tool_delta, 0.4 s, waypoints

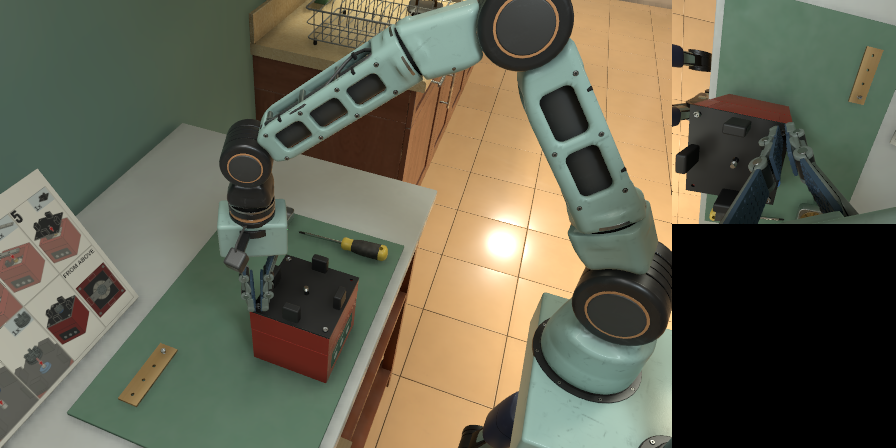R -93 691 584, -1 100 -1, -99 -1 -11, 7. Base. Camera 855, 3 67 74, 100 -5 0

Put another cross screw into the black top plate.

R501499499500500610493
